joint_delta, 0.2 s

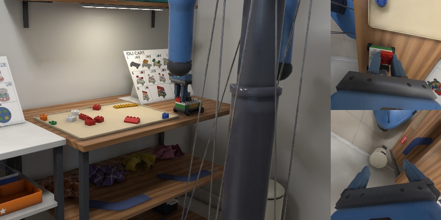R joints 20 -14 122 0 -107 0, 323 -304 115, 0 0 -100, 34 94 0, 94. L joints -25 6 94 0 -100 -41, 432 49 76, 0 0 -100, 91 41 0, 30. Torso joints 816. Base. Camera -1282 786 487, 90 -35 -25, -35 -94 4

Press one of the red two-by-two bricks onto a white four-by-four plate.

R498504499499496502500 L501498488499512498470 T499 B500500500
